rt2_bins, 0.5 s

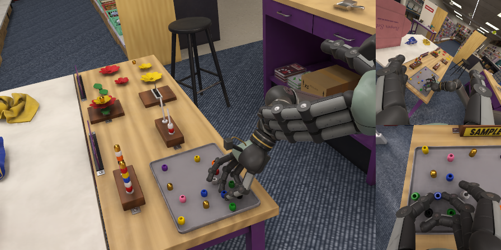R 609 -59 24, 61 28 -74, 46 -89 4, 12, tips 0 -17 145, 23 49 147, 0 13 148, -23 -22 98. L 475 173 433, 70 -70 -15, -60 -68 41, 126, tips 0 76 145, 23 -74 147, 0 -74 147, -23 -74 147. Base. Camera 571 630 668, 14 -84 -53, -99 -8 -12

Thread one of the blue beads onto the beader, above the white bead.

0 136 118 159 128 127 126 255 128 129 128 128 128 128 128 128 128 128 128 128 128 128 128 128 128 128 0 128 128 128 128 128 128 128 128 128 128 128 128 128 128 128
